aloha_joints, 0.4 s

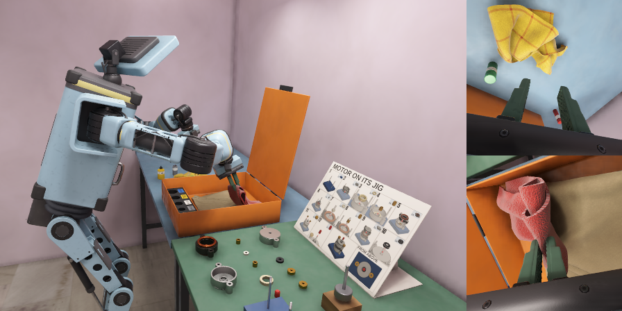R joints 98 44 -91 109 56 -75 -21, 537 -193 140, 41 0 -91, -91 -1 -41, 8. L joints 63 40 -39 122 -133 112 172, 469 245 183, 32 7 -95, 81 50 31, 39. Torso joints 461. Base. Camera 52 -1368 642, 35 89 -28, 93 -36 5
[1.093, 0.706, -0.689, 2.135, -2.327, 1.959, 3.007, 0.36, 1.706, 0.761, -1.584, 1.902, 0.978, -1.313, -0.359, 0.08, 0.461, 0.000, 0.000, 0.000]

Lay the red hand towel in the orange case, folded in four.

[1.093, 0.705, -0.690, 2.135, -2.327, 1.960, 3.007, 0.36, 1.645, 0.793, -1.611, 1.994, 0.899, -1.314, -0.281, 0.04, 0.461, 0.000, 0.000, 0.000]
